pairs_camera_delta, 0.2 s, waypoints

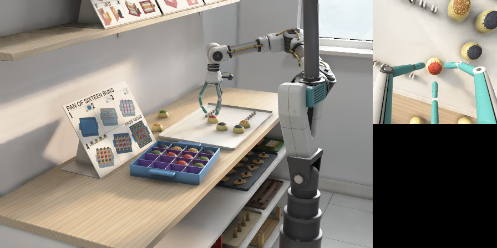R 130 -62 2507, 0 94 33, -57 27 -78, 56, tips 0 -35 199, 29 17 199, -30 17 199. Base. Camera 821, 0 -95 -33

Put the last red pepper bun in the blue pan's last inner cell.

position x=+0 y=+16 z=+6 grip=+1 thumb thumb_x=+0 thumb_y=+0 thumb_z=+0 index index_x=+0 index_y=+0 index_z=+0 middle middle_x=+0 middle_y=+0 middle_z=+0 | base forward=+0 left=+0 turn_left=+0.0
